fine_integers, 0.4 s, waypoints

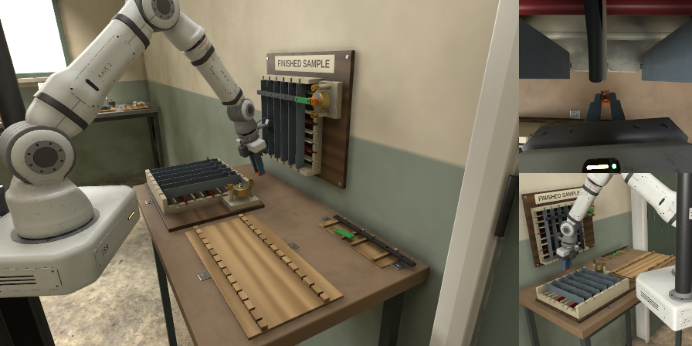R 505 419 50, 23 15 -96, 54 -84 0, 15. Base. Camera 493 -622 423, 1 94 -34, 100 -2 -3
50500,41858,4950,-29137,-8483,-4104,1529,0,0,0

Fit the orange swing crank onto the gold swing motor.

49916,40392,10800,-28370,-10279,-4018,14,19,1,-2
